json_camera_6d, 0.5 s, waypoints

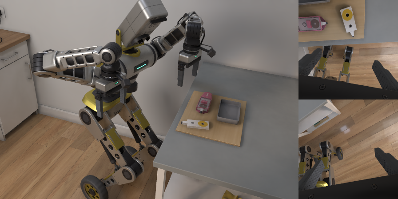R -136 26 1096, -5 85 53, -59 40 -70, 110. L 162 -90 1275, -5 85 53, -59 40 -70, 110. Base. Camera 818, 5 -85 -53
{"right": {"position": [-0.136, 0.026, 1.096], "rotation": [0.807, 0.343, -0.480, -0.589, 0.403, -0.701], "gripper": 0.110}, "left": {"position": [0.162, -0.090, 1.275], "rotation": [0.807, 0.342, -0.481, -0.588, 0.402, -0.702], "gripper": 0.110}, "base": [0.000, 0.000, 0.000]}

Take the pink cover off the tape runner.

{"right": {"position": [-0.136, 0.026, 1.096], "rotation": [0.807, 0.342, -0.481, -0.588, 0.404, -0.701], "gripper": 0.110}, "left": {"position": [0.161, -0.090, 1.275], "rotation": [0.808, 0.342, -0.481, -0.588, 0.403, -0.701], "gripper": 0.110}, "base": [0.002, 0.000, 0.052]}
